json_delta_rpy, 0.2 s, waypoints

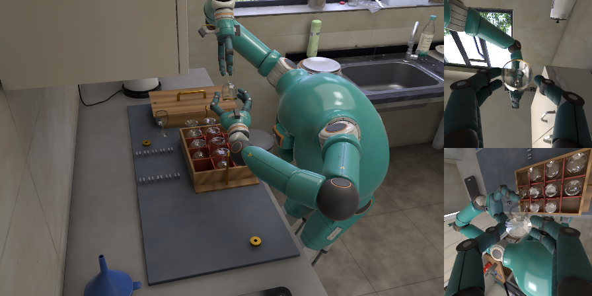R 358 -22 335, 4 52 -86, -7 -85 -52, 38, tips 0 -29 146, 12 28 147, -12 26 147. L 364 25 270, -8 -96 26, 100 -8 1, 53, tips 0 36 146, 12 -35 146, -12 -35 147. Base. Camera 658 1084 828, -21 -80 -57, -97 24 2

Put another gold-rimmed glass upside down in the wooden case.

{"right": {"position": {"x": -0.1, "y": 0.1, "z": 0.2}, "grip": 0.19, "thumb": {"thumb_x": 0.0, "thumb_y": 4.7, "thumb_z": -1.0}, "index": {"index_x": 0.0, "index_y": -3.7, "index_z": -0.7}, "middle": {"middle_x": 0.0, "middle_y": -3.5, "middle_z": -0.6}}, "left": {"position": {"x": 2.3, "y": 24.2, "z": 2.8}, "rotation": {"roll": 0.9, "pitch": -1.2, "yaw": -0.5}, "grip": 0.46, "thumb": {"thumb_x": 0.0, "thumb_y": 0.6, "thumb_z": 0.0}, "index": {"index_x": 0.0, "index_y": -1.1, "index_z": 0.0}, "middle": {"middle_x": 0.0, "middle_y": -0.6, "middle_z": 0.0}}, "base": {"forward": 0.1, "left": 0.0, "turn_left": 0.0}}
